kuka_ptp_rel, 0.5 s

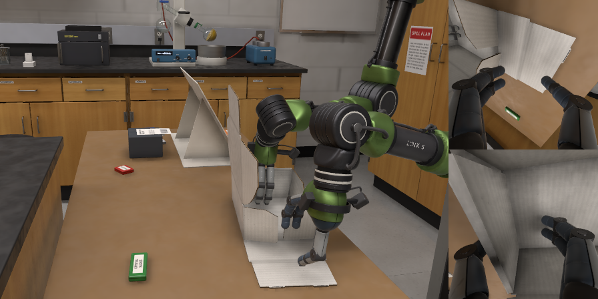R joints -28 7 88 -41 -112 -69, 468 -99 28, 5 -5 -100, 4 100 -5, 59, tips 0 -39 145, 12 38 147, -12 38 147. L joints 11 -4 110 -9 -98 -92, 466 241 74, 20 -48 -85, -9 86 -50, 60, tips 0 39 146, 12 -38 147, -12 -37 147. Torso joints 638. Base. Camera 692 947 464, -12 -95 -29, -99 11 3

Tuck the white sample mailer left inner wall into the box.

R: PTP_REL {A1 0.09, A2 0.27, A3 -2.41, A4 0.53, A5 1.64, A6 1.37}
R: GRIP(59.6)
L: PTP_REL {A1 2.48, A2 2.78, A3 -4.33, A4 1.95, A5 -1.27, A6 -1.35}
L: GRIP(59.5)
